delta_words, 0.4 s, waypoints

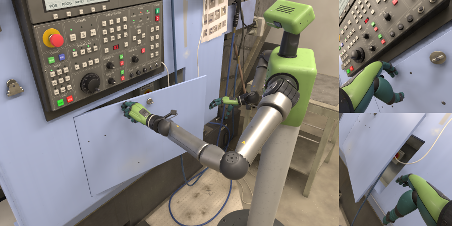R 289 870 1451, -51 85 11, -84 -52 17, 96, tips 15 -12 123, 21 105 124, 4 107 125, -13 107 122, -28 104 102. L -192 650 1076, -66 55 52, 50 83 -24, 53, tips 15 -13 125, 24 -82 126, 7 -81 126, -10 -41 66, -21 -39 60. Camera 1069, -1 51 86, 100 1 0

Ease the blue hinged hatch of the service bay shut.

R away 1t500500500i500500500m500501500 L left 4 down 1 away 6 tipaway 0 open 2t500500500i500499500m499500500r500500500l500500499
